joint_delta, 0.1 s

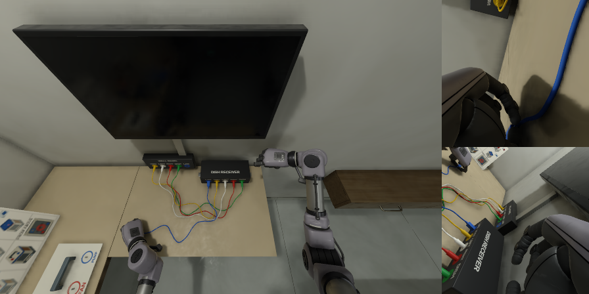R joints 24 15 101 66 -92 -68, 559 -188 197, 31 27 -91, 8 95 30, 10, tips 16 29 108, 22 64 109, 5 43 74, -11 40 66, -27 38 60. L joints -28 7 99 -63 -47 45, 311 428 4, 0 67 -74, -95 -23 -20, 0, tips 15 -38 108, 21 -54 110, 5 -44 67, -11 -40 59, -27 -38 54. Torso joints 466. Base. Head 0 55. Camera 233 0 809, 57 0 -82, 0 -100 0

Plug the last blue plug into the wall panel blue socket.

R500500500500500500501t500500500i500500500m500500500r500500500l500500499 L498499510508495487501t502488494i499512493m500500498r500499498l500499498 B500500500
